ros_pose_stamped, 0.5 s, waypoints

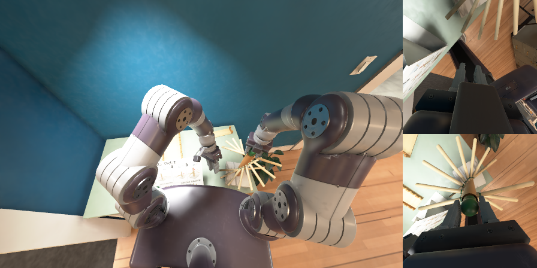R 327 -217 345, -1 0 -100, -34 -94 0, 42. L 252 -39 293, -42 -25 -87, -55 -69 47, 24. Base. Camera 13 5 930, 57 4 -82, 8 -100 0
right_pose: {position: {x: 0.3273, y: -0.2166, z: 0.3452}, orientation: {x: -0.985, y: 0.174, z: 0.003, w: 0.000}}
right_gripper: {position: 0.0422}
left_pose: {position: {x: 0.2521, y: -0.0391, z: 0.2926}, orientation: {x: 0.906, y: -0.337, z: -0.161, w: 0.199}}
left_gripper: {position: 0.0238}
base: {forward: 0.0000, left: 0.0000, turn_left: 0.000}

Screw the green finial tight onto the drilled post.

right_pose: {position: {x: 0.3272, y: -0.2171, z: 0.3446}, orientation: {x: -0.983, y: 0.182, z: 0.004, w: 0.000}}
right_gripper: {position: 0.0320}
left_pose: {position: {x: 0.2522, y: -0.0392, z: 0.2926}, orientation: {x: 0.906, y: -0.337, z: -0.161, w: 0.199}}
